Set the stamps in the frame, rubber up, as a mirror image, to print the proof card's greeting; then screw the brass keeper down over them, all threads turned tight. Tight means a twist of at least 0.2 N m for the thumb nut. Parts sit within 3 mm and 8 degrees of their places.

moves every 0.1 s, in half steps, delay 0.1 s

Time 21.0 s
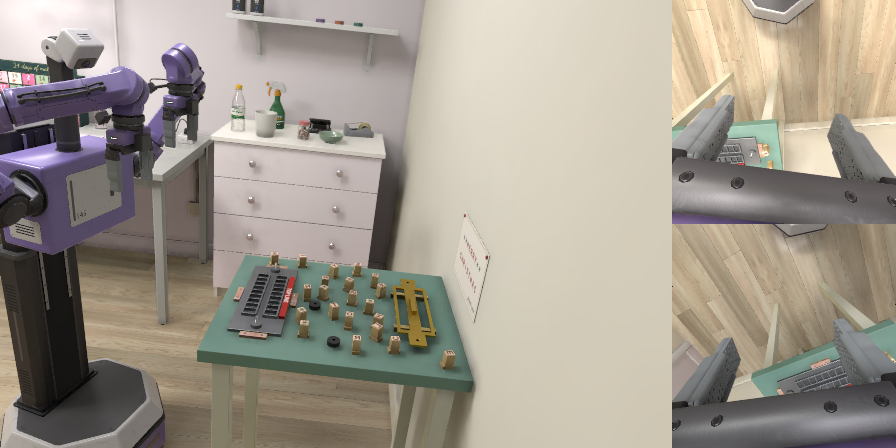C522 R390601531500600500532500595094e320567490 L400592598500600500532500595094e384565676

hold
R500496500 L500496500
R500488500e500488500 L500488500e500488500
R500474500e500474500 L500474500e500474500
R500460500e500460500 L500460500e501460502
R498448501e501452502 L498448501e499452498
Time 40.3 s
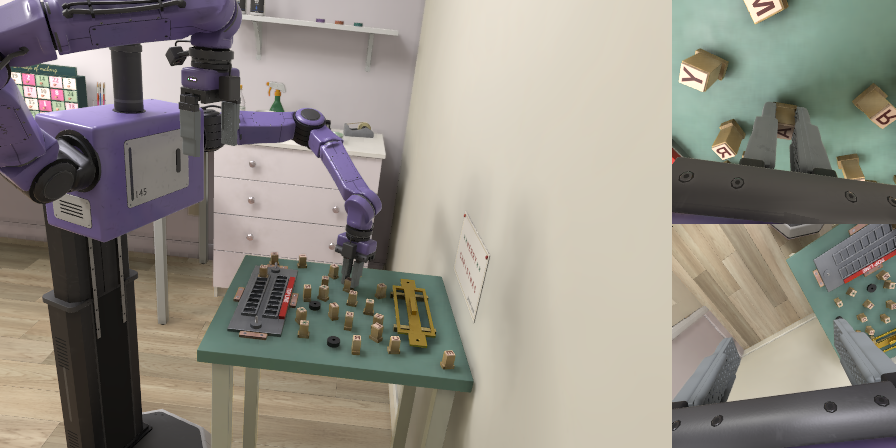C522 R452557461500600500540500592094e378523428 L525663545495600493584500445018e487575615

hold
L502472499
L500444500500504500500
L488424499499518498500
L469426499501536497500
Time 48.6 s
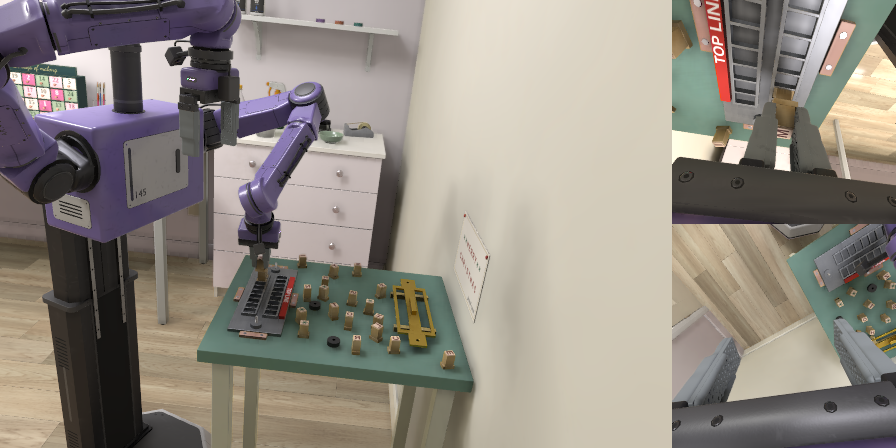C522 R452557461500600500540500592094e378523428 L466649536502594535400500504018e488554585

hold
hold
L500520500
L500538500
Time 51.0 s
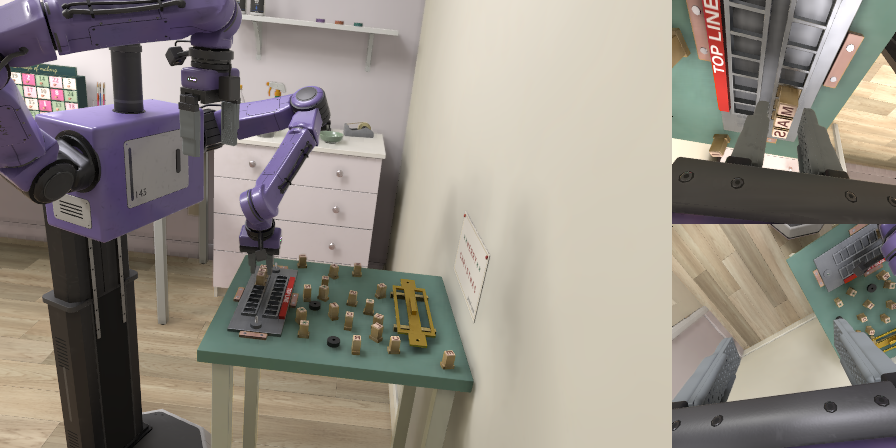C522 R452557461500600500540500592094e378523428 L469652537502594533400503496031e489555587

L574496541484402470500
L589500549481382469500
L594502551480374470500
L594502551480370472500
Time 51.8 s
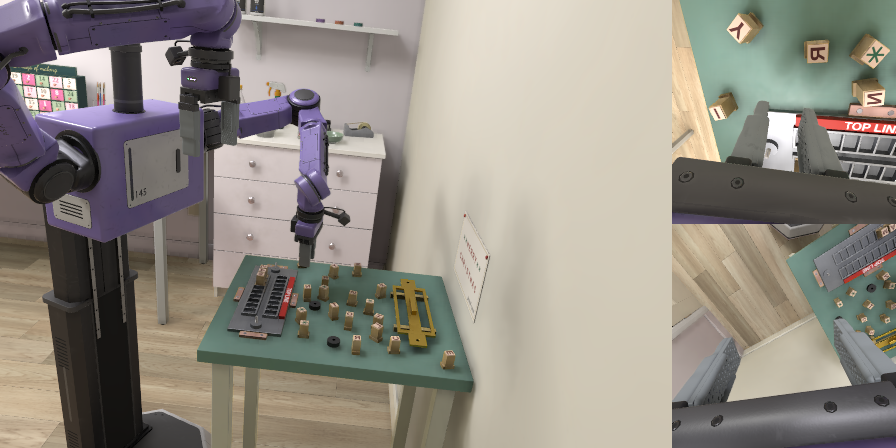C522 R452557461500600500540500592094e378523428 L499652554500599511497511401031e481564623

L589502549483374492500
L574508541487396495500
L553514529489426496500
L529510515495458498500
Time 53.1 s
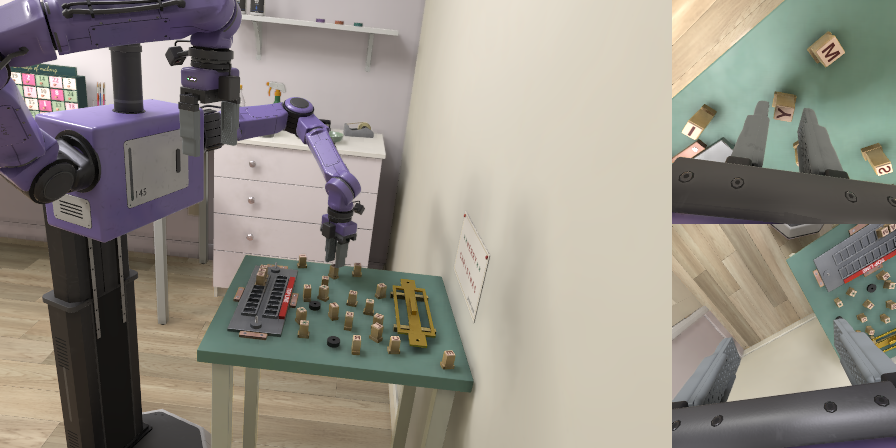C522 R452557461500600500540500592094e378523428 L514659562500600500565501424031e478571630

L500528500
hold
hold
hold
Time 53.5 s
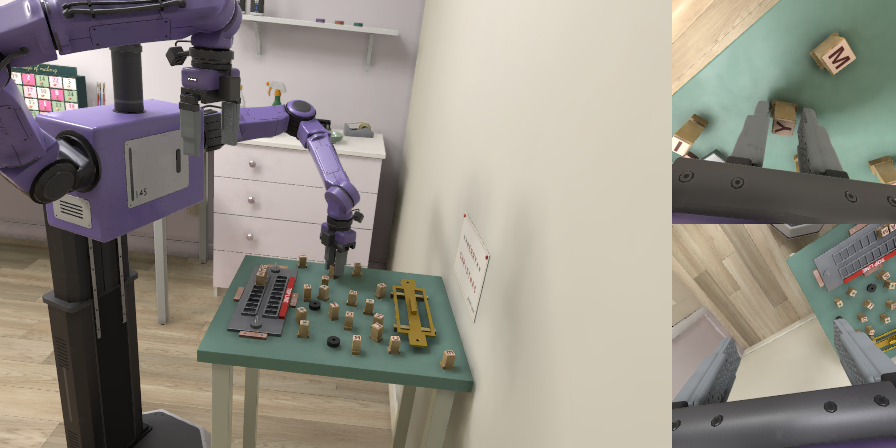C522 R452557461500600500540500592094e378523428 L514663562500600500565500424031e479572629

hold
L500500500500500500469
hold
hold
hold
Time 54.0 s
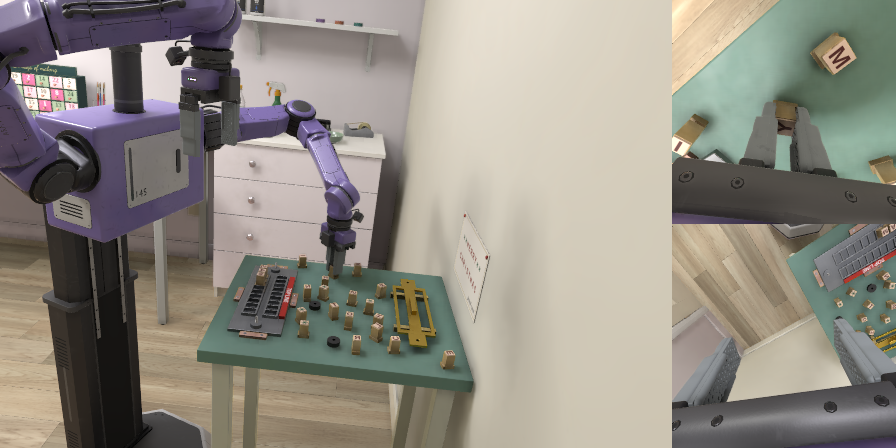C522 R452557461500600500540500592094e378523428 L514663562500600500565500424018e479572629

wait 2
L500472500
L497444499500502500500e489492514
L490426493500516500500
L477428484500538500500
L461448472500574500500
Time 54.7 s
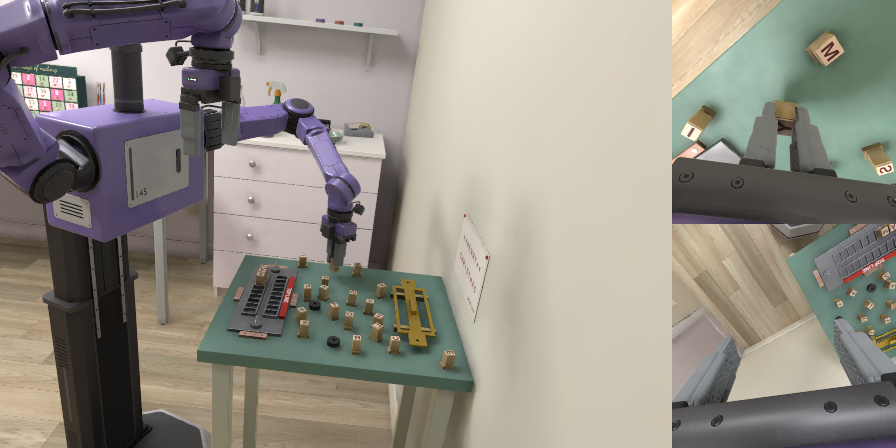C522 R452557461500600500540500592094e378523428 L514654562500600500561500421018e477570632

L446470459500602500500
L434488453501622502500
L432496448500630500500
L428500449500634500500
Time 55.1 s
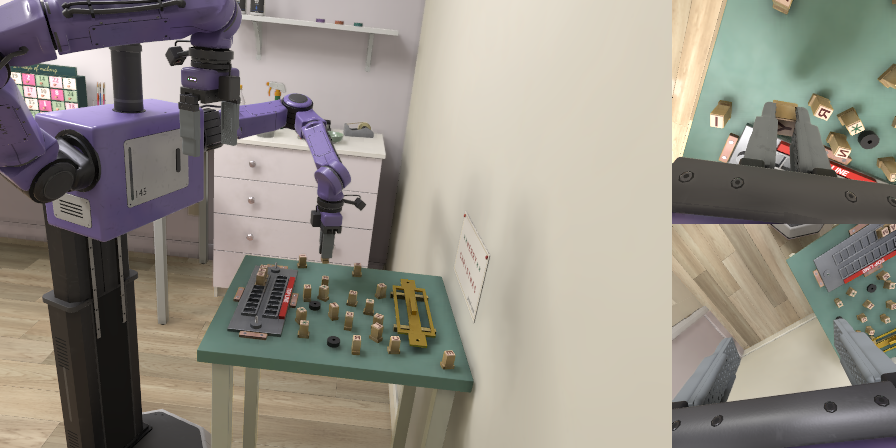C522 R452557461500600500540500592094e378523428 L504648555500600500504500400018e478566629

L428500449498634501500
L428500449499634503500
L430500448501634502500
L430500448500632500500
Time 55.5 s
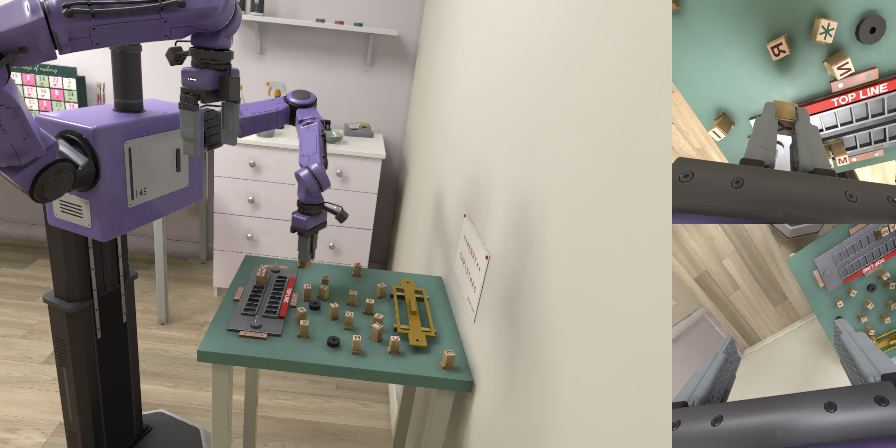C522 R452557461500600500540500592094e378523428 L492648546500600500430500429018e482562621

L434500451500626500500
L447504461498604501500
L461508472499576503500
L478508486499542503500
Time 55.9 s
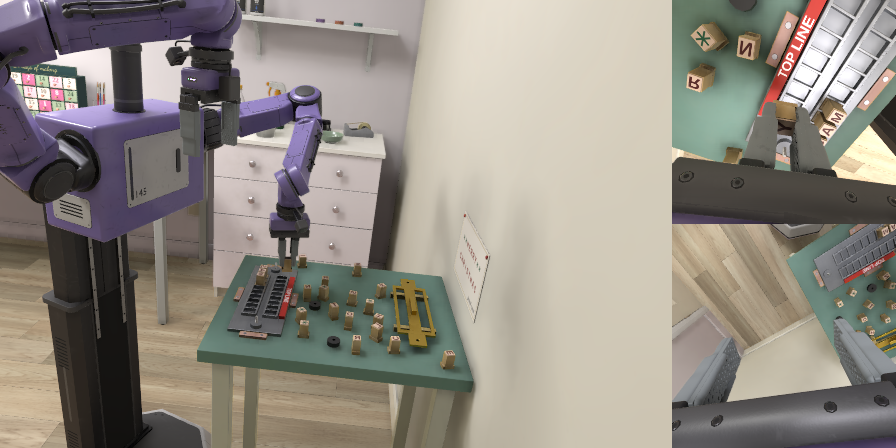C522 R452557461500600500540500592094e378523428 L481649537501600500400501492018e485559613

hold
hold
hold
hold
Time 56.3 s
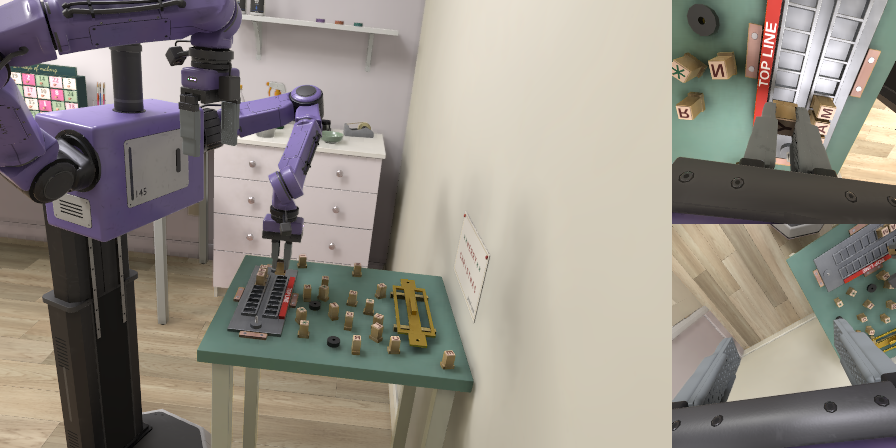C522 R452557461500600500540500592094e378523428 L479650536499600500400499505018e485559612

L500518500
L500538500500502500500
L501548502
L501546502
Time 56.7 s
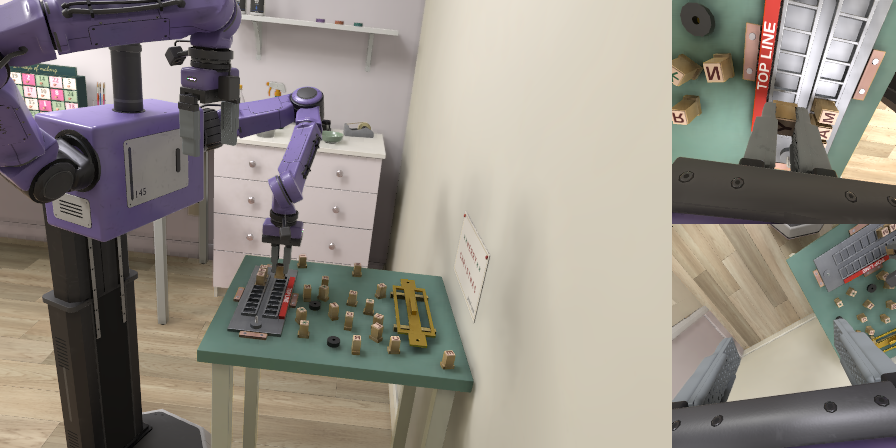C522 R452557461500600500540500592094e378523428 L479655536499600500400499506018e486561610

L500538500
L498530501499500498500
L498518501
L500508500
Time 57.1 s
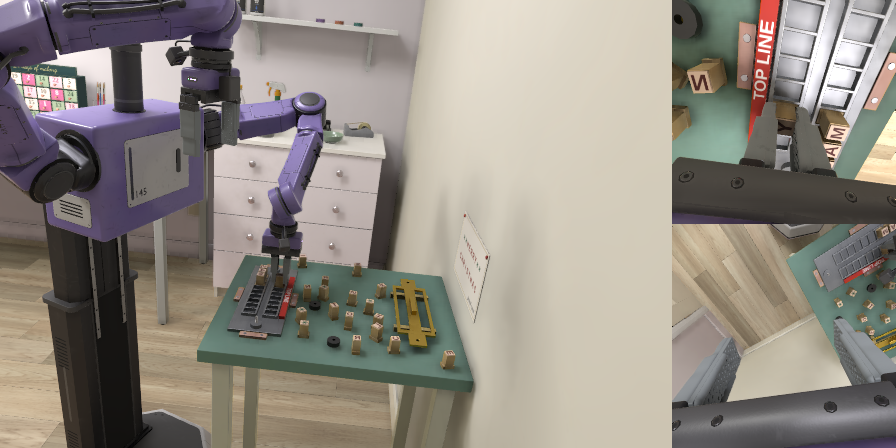C522 R452557461500600500540500592094e378523428 L479660536500600500400500506018e488563609

hold
hold
hold
L500500500500500500513
hold
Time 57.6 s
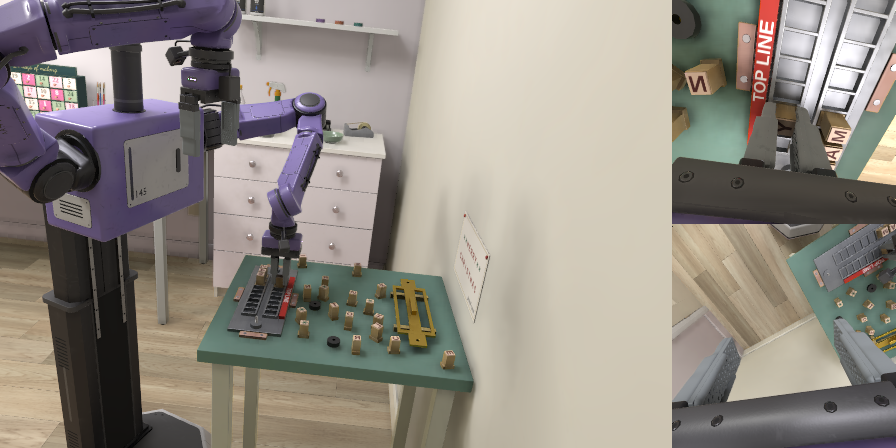C522 R452557461500600500540500592094e378523428 L479661536500600500400500506027e488563608

hold
hold
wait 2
L500470500
L502444499500498500500
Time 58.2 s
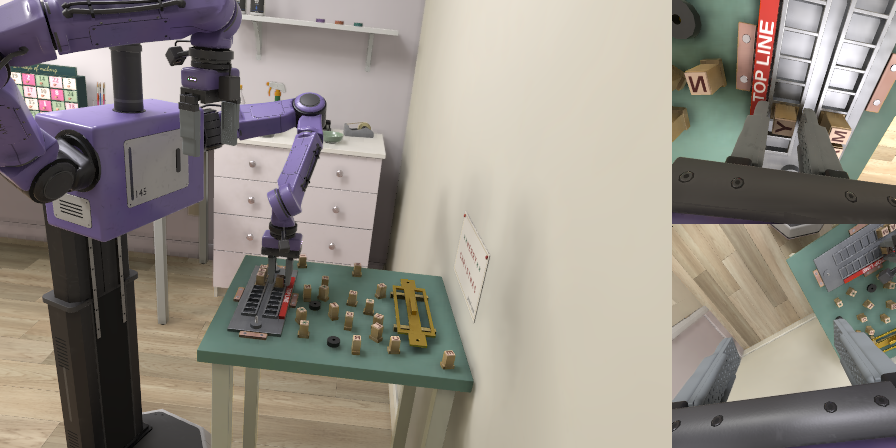C522 R452557461500600500540500592094e378523428 L479660536500600500400500506031e487563609

L510442493500484500500
L517464485500466500500
L538484472500436500500
L557496461500412500500e512520474
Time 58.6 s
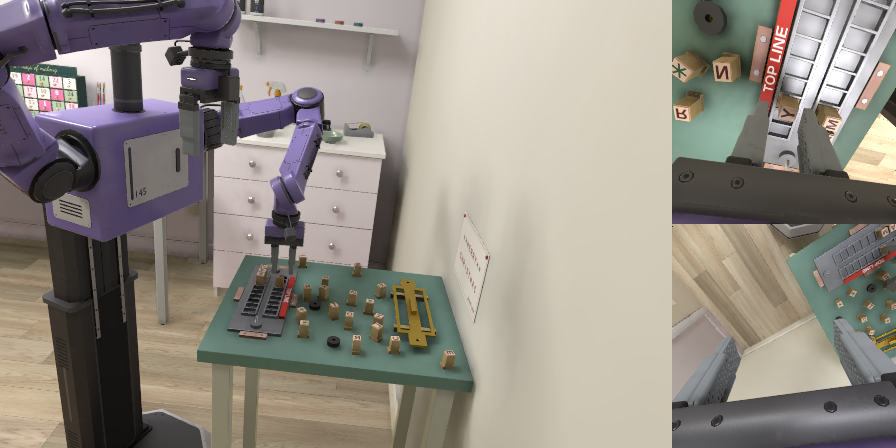C522 R452557461500600500540500592094e378523428 L482652534500600500401500487031e486560609

L569500453501394502500
L571500450500386500500
L571500450500384500500
L571500450499382498500
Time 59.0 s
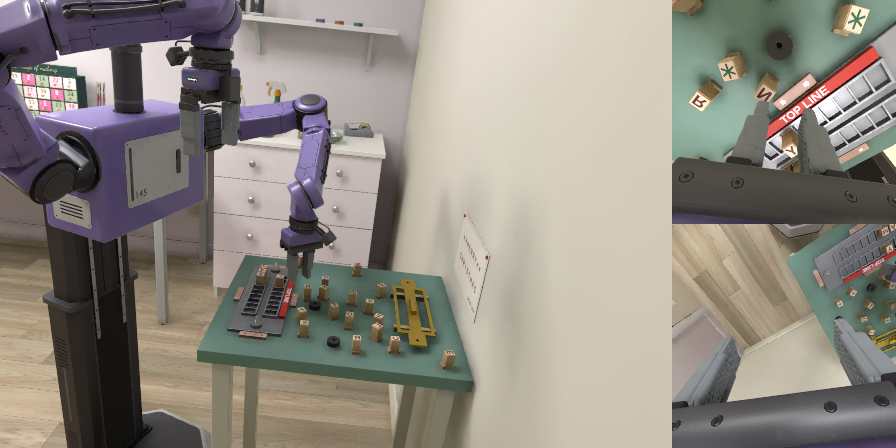C522 R452557461500600500540500592094e378523428 L495652526500600500430500428031e489564603

L571500450499382498500
L571500450499384498500
L571500448499384498500
L568500451500390500500
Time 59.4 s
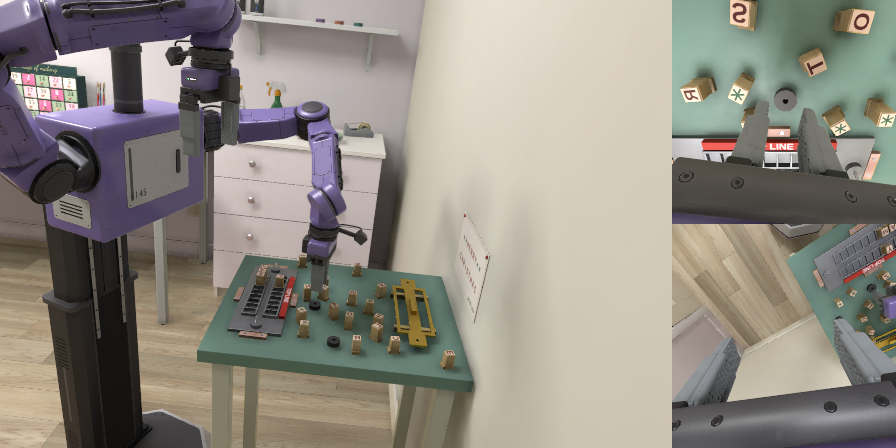C522 R452557461500600500540500592094e378523428 L507652517500600500494500400031e491568594

L555506462500410500500
L538512474499434498500
L520512486499464498500
L510506493499484498500
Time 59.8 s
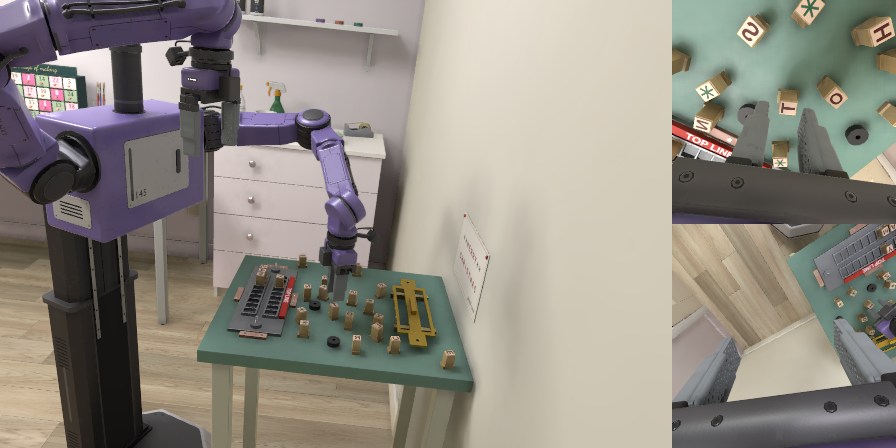C522 R452557461500600500540500592094e378523428 L515654511500600500539500408031e492571587

hold
hold
hold
L498522501500500500500
L498542501
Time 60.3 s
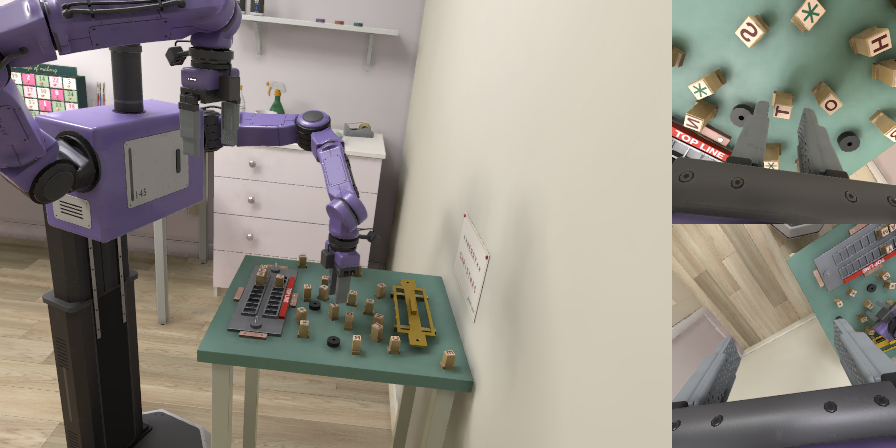C522 R452557461500600500540500592094e378523428 L516654511500600500540500408031e492572587

L498552501
L500546500
L500528500
L500514500
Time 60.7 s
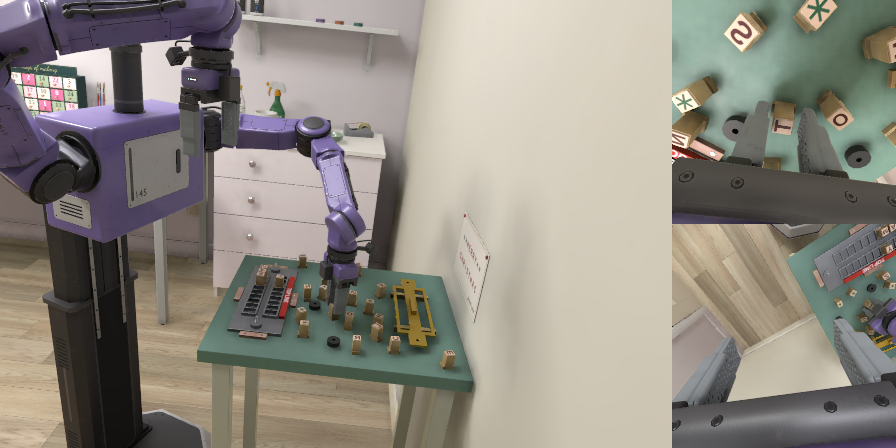C522 R452557461500600500540500592094e378523428 L515663511500600500540500409031e492576585

hold
hold
hold
L500500500500498500469
hold
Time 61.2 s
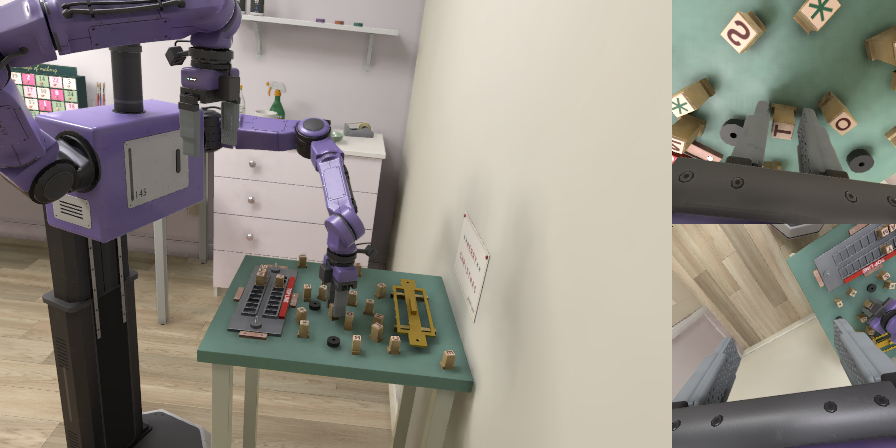C522 R452557461500600500540500592094e378523428 L516663511500600500540500409031e492576585

hold
hold
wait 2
L500470500
L498442501500504500500
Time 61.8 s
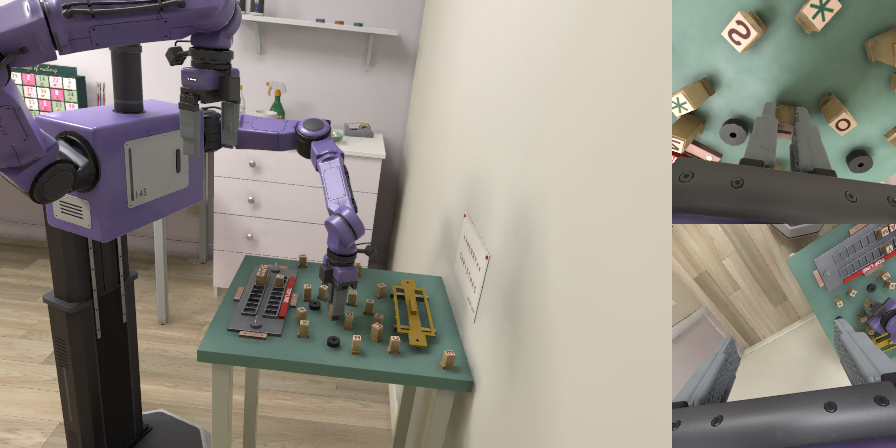C522 R452557461500600500540500592094e378523428 L515662511500600500541500409018e492576585

L487424506500516500500
L471428513500534500500
L445448523500564500500
L424472531500590500500
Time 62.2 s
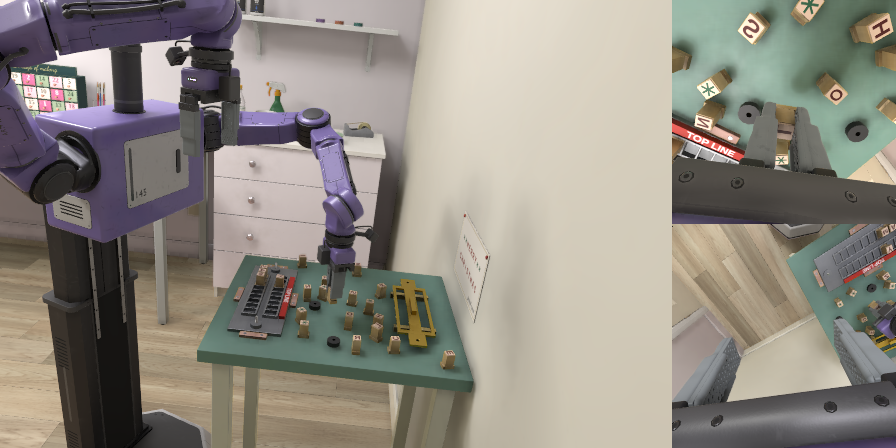C522 R452557461500600500540500592094e378523428 L511650513501600500523500403018e492568590

L409490537501608502500
L404498540501614502500
L402500541501616502500
L402502541501618502500
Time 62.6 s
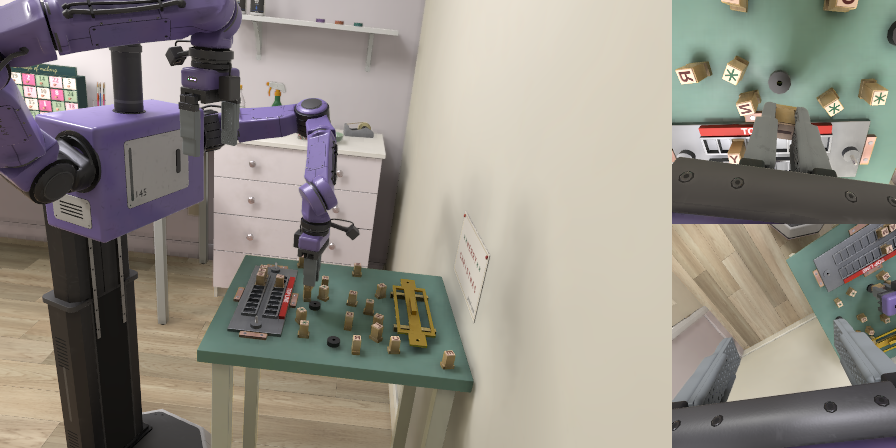C522 R452557461500600500540500592094e378523428 L495649519500600500458500409018e490564598

L401500539501618502500
L401500539500618500500
L404500540500616500500
L407502538500610500500
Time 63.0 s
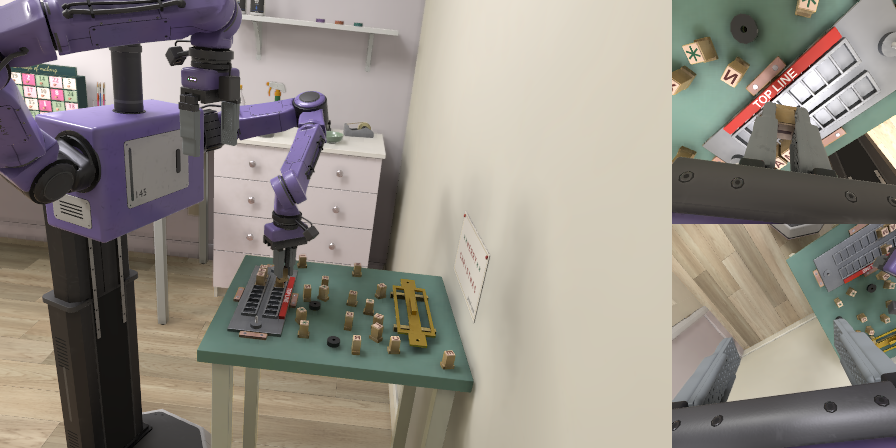C522 R452557461500600500540500592094e378523428 L478649526500600499409500460018e488560603

L424504531501590502500
L445506523503566501500
L470506512501536502500
L487504506500516500500
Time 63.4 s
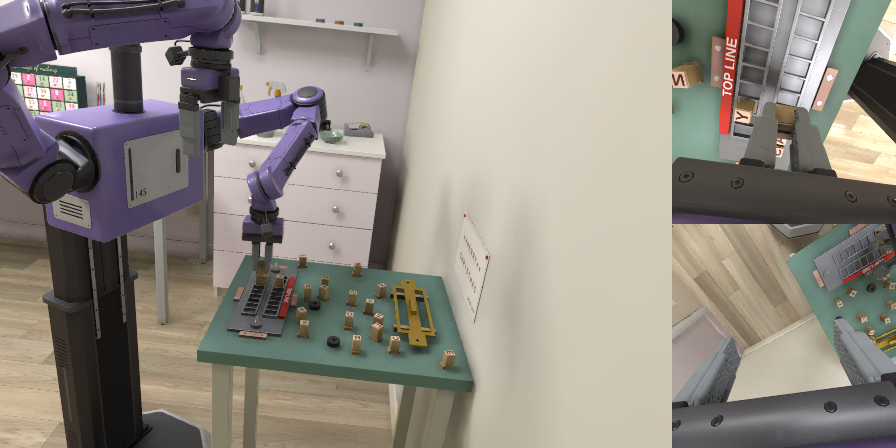C522 R452557461500600500540500592094e378523428 L467649531500600500400500504018e488558603

hold
hold
hold
L500520500
L501538497500498500500
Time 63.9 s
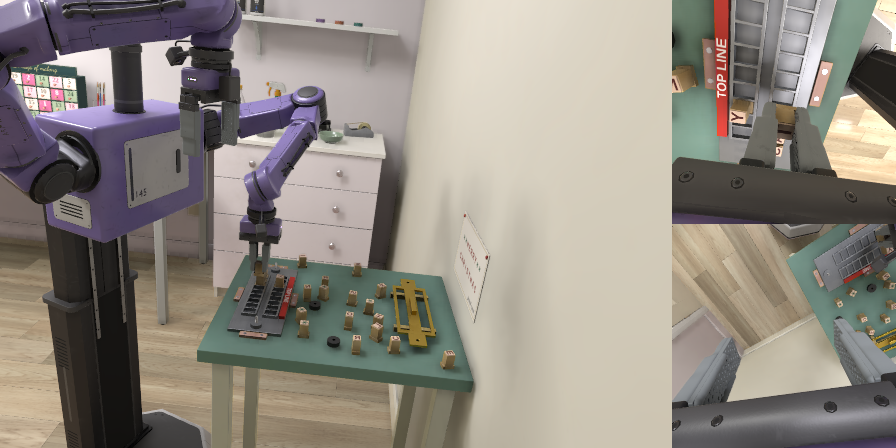C522 R452557461500600500540500592094e378523428 L466650531500600500400500506018e488558603

L499550498
L500546500
L500538500
L500530500
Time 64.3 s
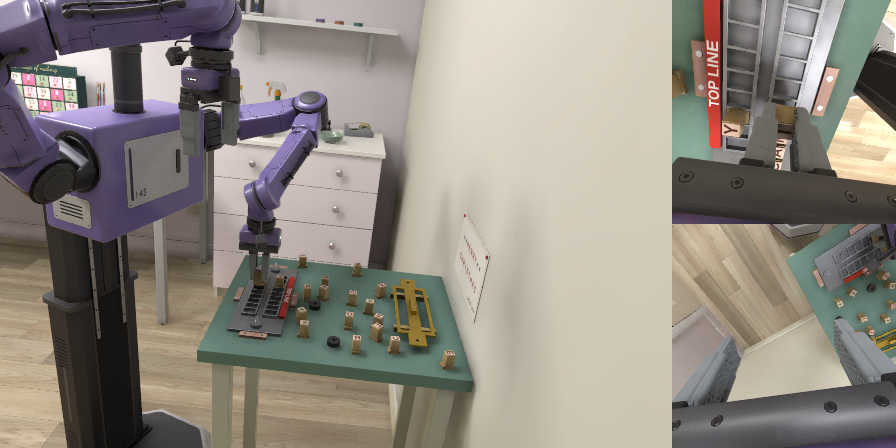C522 R452557461500600500540500592094e378523428 L466658531500600500400500505018e489562600

hold
L500508500
L500502500
hold
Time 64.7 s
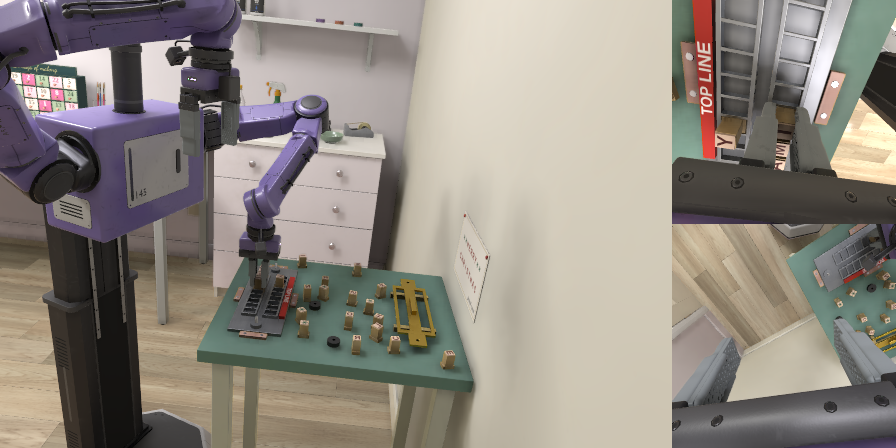C522 R452557461500600500540500592094e378523428 L466661531500600500400500505018e490564599

hold
L500500500500500500513
hold
L500500500
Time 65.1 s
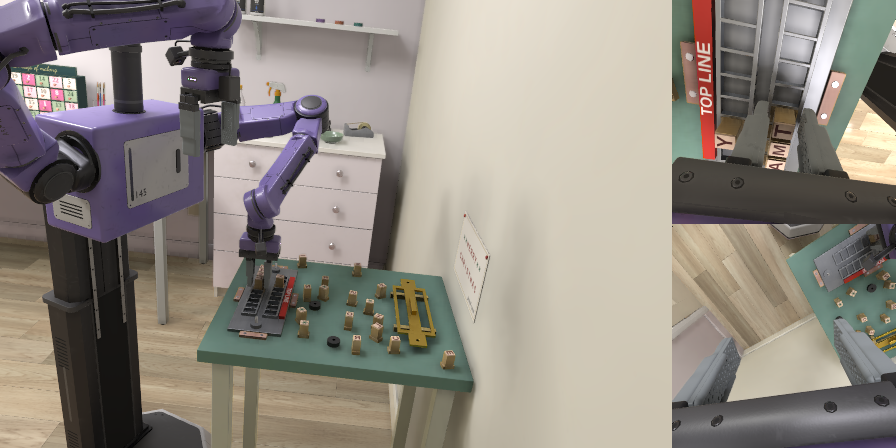C522 R452557461500600500540500592094e378523428 L466661531500600500400500505031e490564599

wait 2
L500468500
L502442499500498500500
L514442498500484500500
L529464496500462500500
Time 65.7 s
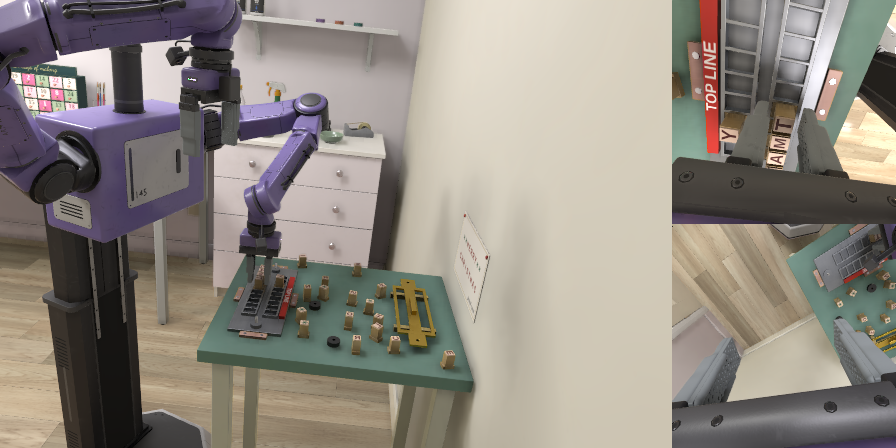C522 R452557461500600500540500592094e378523428 L467655531500600500400500504031e488560602

L556484492500428500500
L580496487500400500500
L596500484501382502500
L603500484500374500500
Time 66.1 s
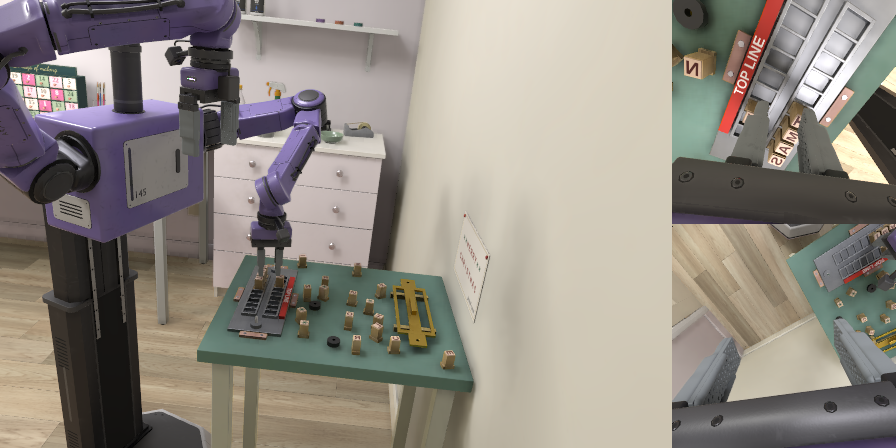C522 R452557461500600500540500592094e378523428 L477652529500600500408500460031e488562605

L604500483500372500500
L603500484500370500500
L603500484500370500500
L603500484502370499500
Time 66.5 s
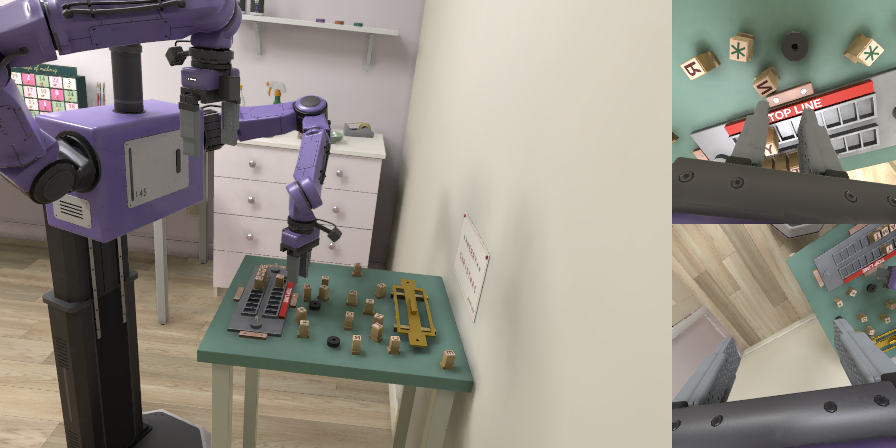C522 R452557461500600500540500592094e378523428 L495652526499600500464500407031e489566603

L605500485501370497500
L605500485501370497500
L603500484499370498500
L603500484499372498500
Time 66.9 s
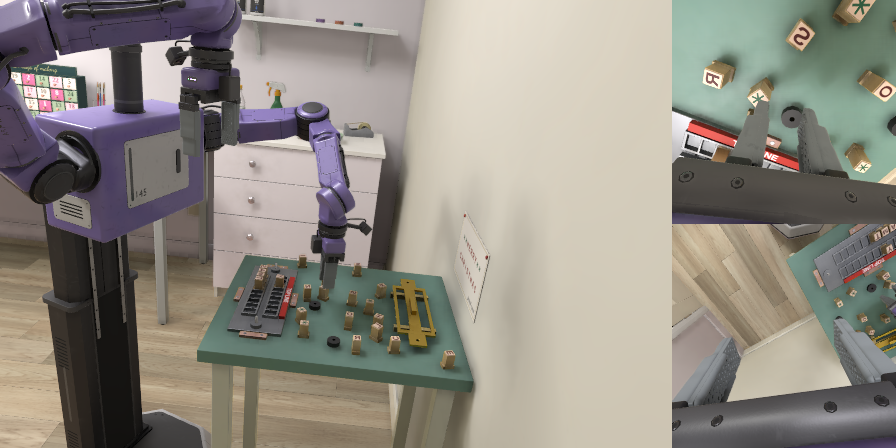C522 R452557461500600500540500592094e378523428 L514652523500600500541500409031e491569598

L603500484499372498500
L598500484499378498500
L578506488500400500500
L558510491499428498500
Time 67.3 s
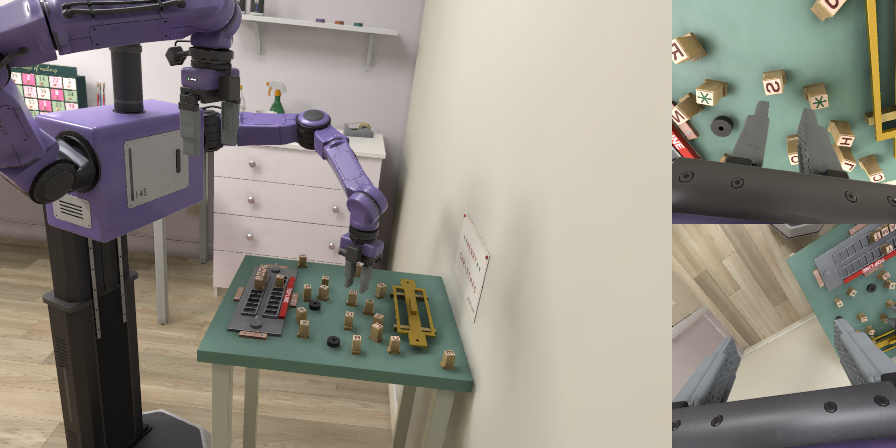C522 R452557461500600500540500592094e378523428 L531652521500600500593500463031e492573590

L531512495499460498500
L514506498499482498500
hold
hold
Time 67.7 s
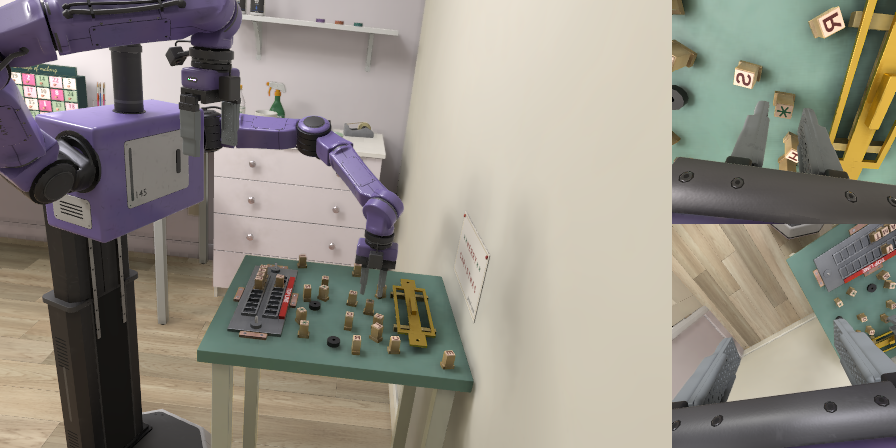C522 R452557461500600500540500592094e378523428 L537654520500600500599500487031e492575587

hold
L499522498
L499542498
L498552501
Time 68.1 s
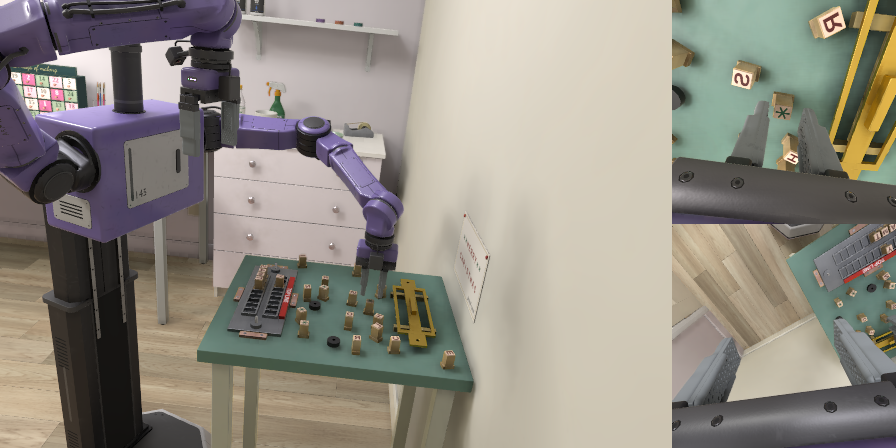C522 R452557461500600500540500592094e378523428 L537657520500600500599500487031e492577586

L500546500
L501528502
L500514500
hold
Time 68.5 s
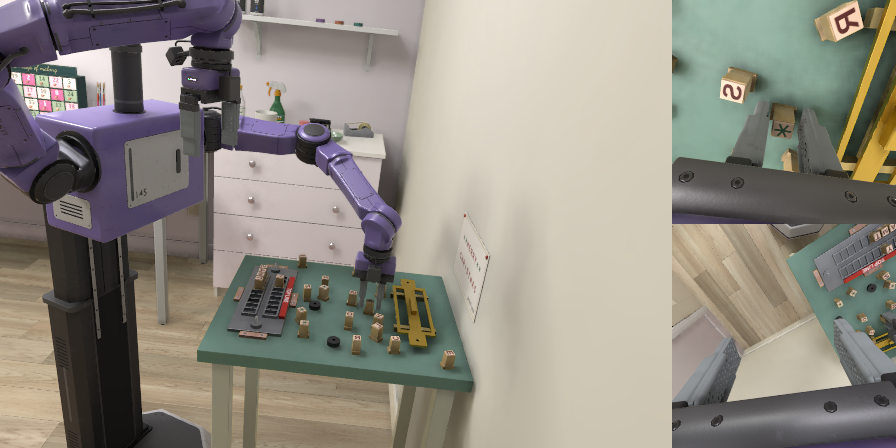C522 R452557461500600500540500592094e378523428 L537663520500600500599500487031e492580585

hold
hold
L500500500500500500469
hold
hold
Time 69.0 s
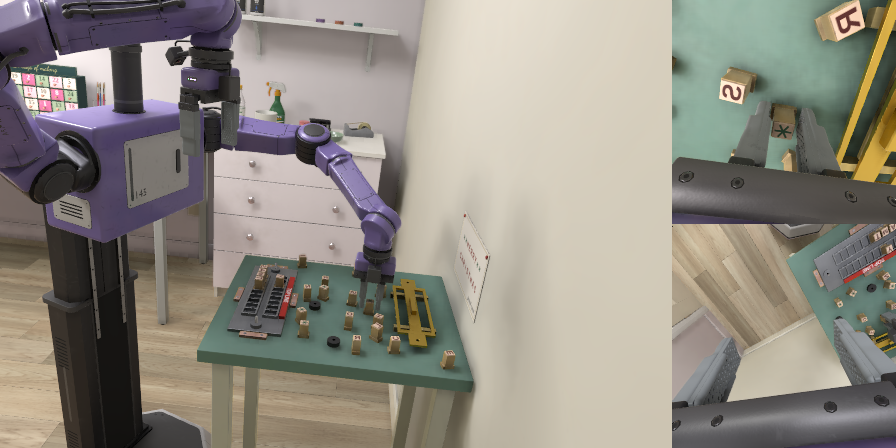C522 R452557461500600500540500592094e378523428 L537663520500600500599500487018e492580585

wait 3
L500472500
L496444502
L482424508
L457426517500498500500
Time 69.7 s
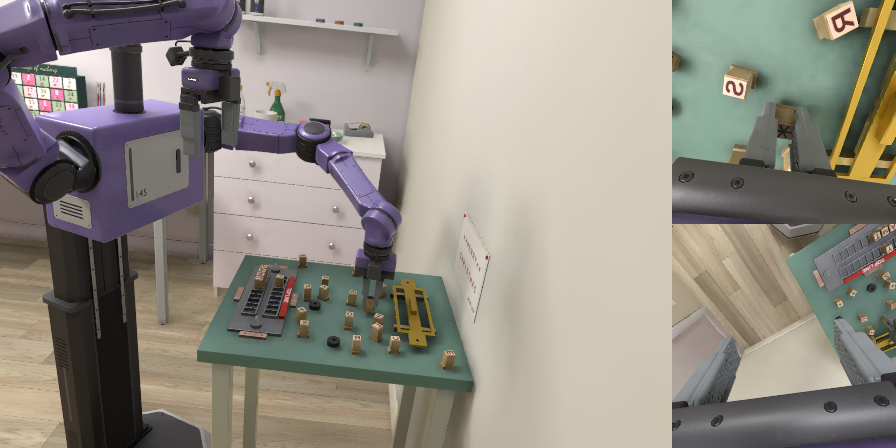C522 R452557461500600500540500592094e378523428 L537657520500600499599500487018e492576588

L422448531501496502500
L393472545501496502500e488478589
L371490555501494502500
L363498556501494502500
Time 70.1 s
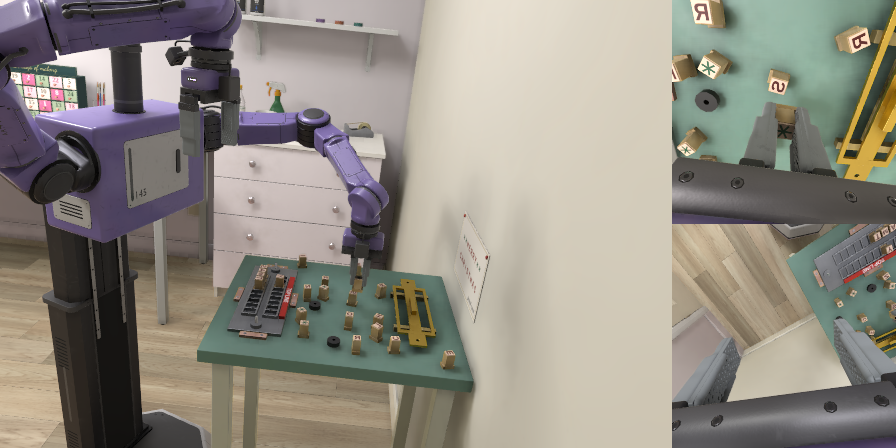C522 R452557461500600500540500592094e378523428 L523649525501600500599499488018e490571602

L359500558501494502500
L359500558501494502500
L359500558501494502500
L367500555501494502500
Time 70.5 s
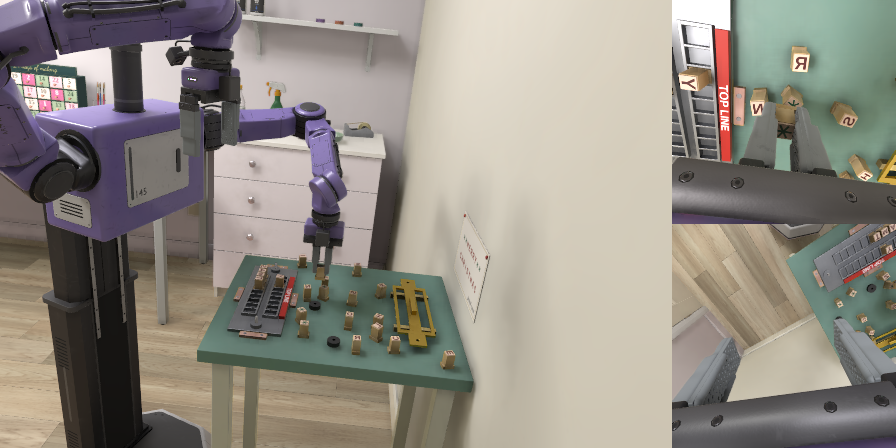C522 R452557461500600500540500592094e378523428 L499649535501600499600499492019e486570617

L390506544
L420508532501496502500
L456508518
L479504507
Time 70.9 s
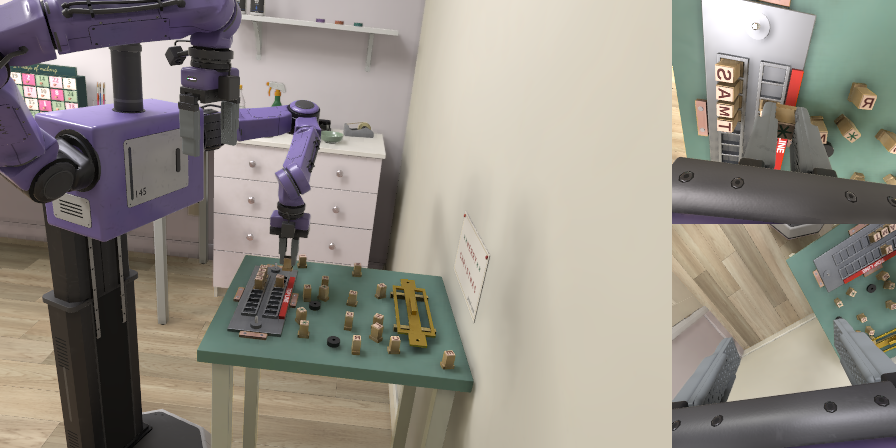C522 R452557461500600500540500592094e378523428 L481649543501600500600499495018e482571623

hold
hold
hold
L500520500
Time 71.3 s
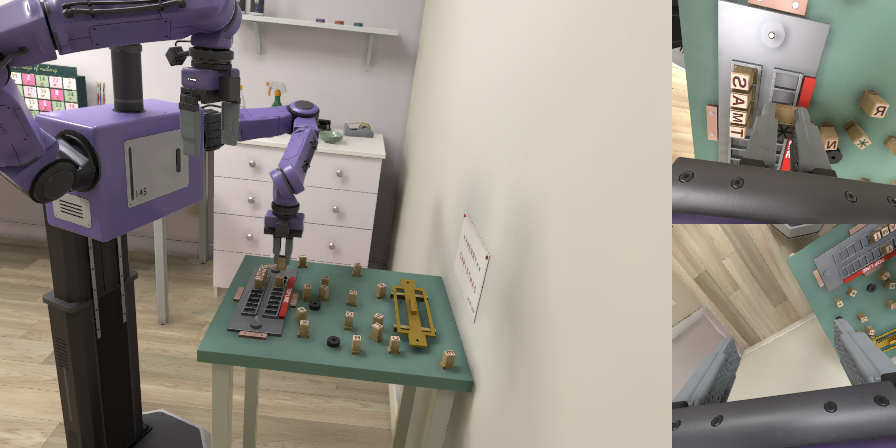C522 R452557461500600500540500592094e378523428 L479650543500600500600500495018e482571624

L500538500
L500550500
L499548498
L499540498
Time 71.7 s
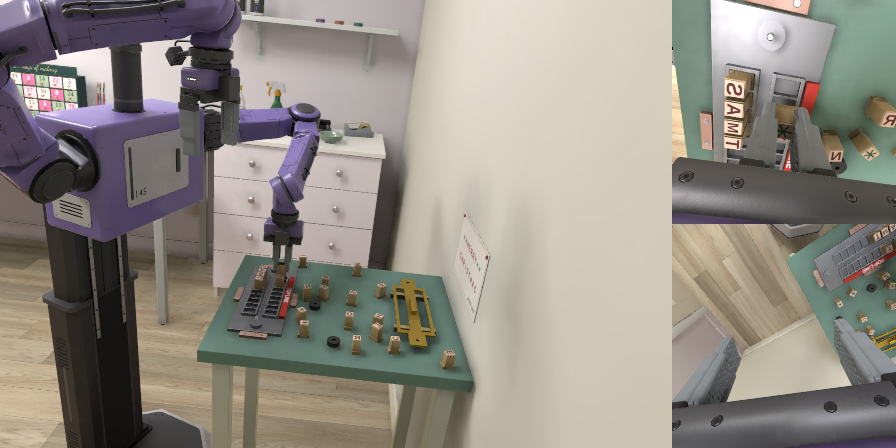C522 R452557461500600500540500592094e378523428 L480657543500600500600500495018e483574622

L498530501
L500518500
hold
hold
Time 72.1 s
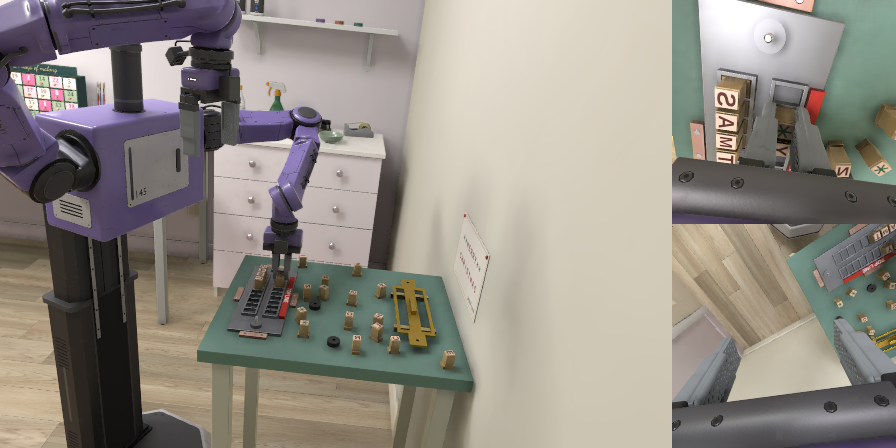C522 R452557461500600500540500592094e378523428 L479661543500600500600500495018e484575621

hold
L500500500500500500513
hold
hold
hold
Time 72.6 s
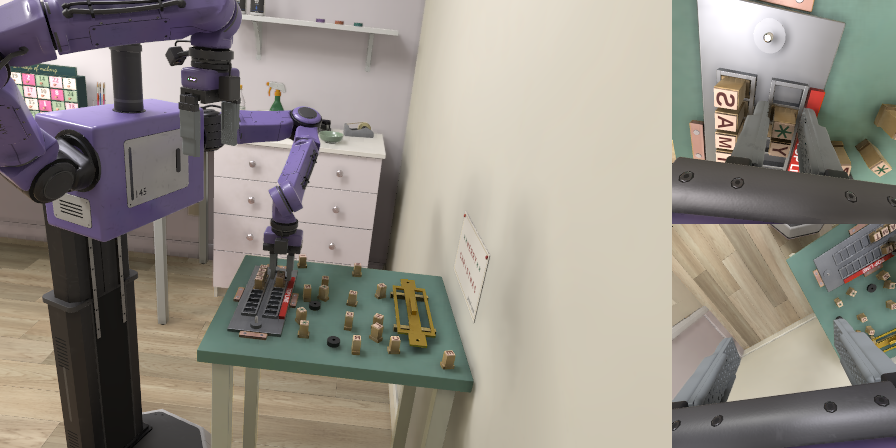C522 R452557461500600500540500592094e378523428 L479661543500600500600500495031e484575621

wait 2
L500468500
L504442498
L519442493500502500500
L541464488500506500500
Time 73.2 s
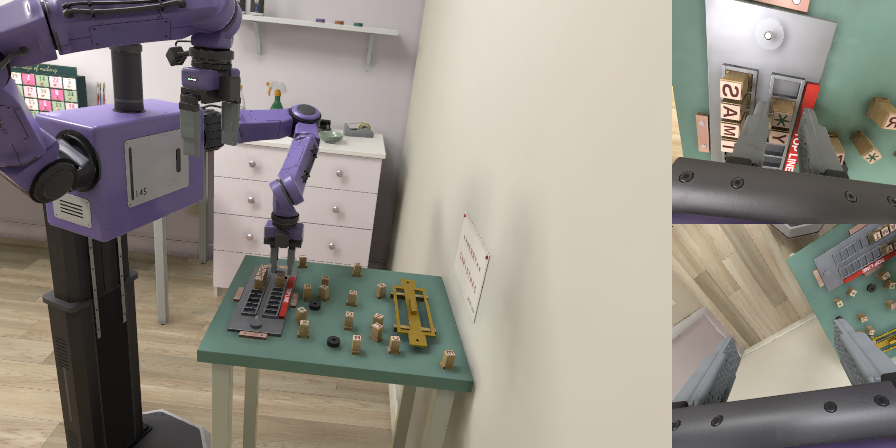C522 R452557461500600500540500592094e378523428 L480654543500600500600500495031e483572622

L580486477500510500500
L614496465500512500500
L635500458500514500500
L642500455500514500500
